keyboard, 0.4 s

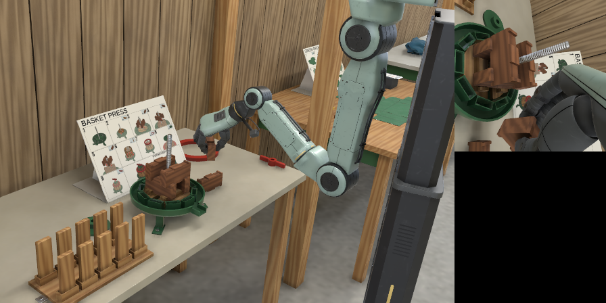R 0 708 1595, -6 88 47, -99 0 -13, 20, tips 19 34 148, 30 73 150, 8 74 150, -13 52 67. Base. Camera 930, 3 41 91, 100 -8 0

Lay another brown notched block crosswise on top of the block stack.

> a35 r24 s29 i1 q22 x15
